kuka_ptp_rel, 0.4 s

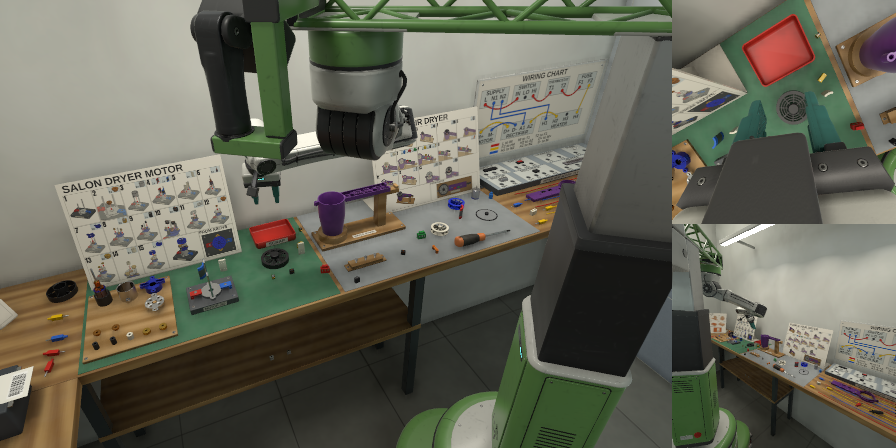R joints 98 70 -111 133 41 -96 108, 660 -286 196, 13 -35 -93, -94 -35 0, 46. Torso joints 524. Base. Camera 165 665 793, 25 -80 -55, -96 -28 -3

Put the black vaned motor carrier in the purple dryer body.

SET_base({forward 75.1, left 61.3, turn_left -0.12})
